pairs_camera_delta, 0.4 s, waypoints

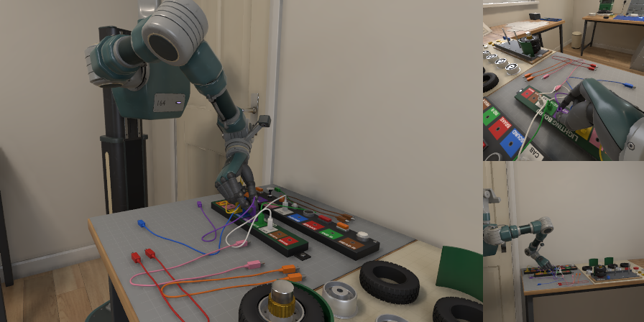R 22 101 686, 44 87 -21, -63 13 -77, 0, tips 15 37 124, 16 58 125, 7 45 63, -10 43 56, -22 42 51. Base. Camera 293, 3 -98 -21

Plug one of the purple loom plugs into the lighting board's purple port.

position x=+0 y=+5 z=+2 rotation rx=+0.1 ry=+0.0 rz=+0.1 thumb thumb_x=+1 thumb_y=+12 thumb_z=-4 index index_x=+2 index_y=-11 index_z=-4 middle middle_x=+0 middle_y=+0 middle_z=+0 ring ring_x=+0 ring_y=-1 ring_z=-1 little little_x=+0 little_y=+0 little_z=+0 | base forward=+0 left=+0 turn_left=+0.0
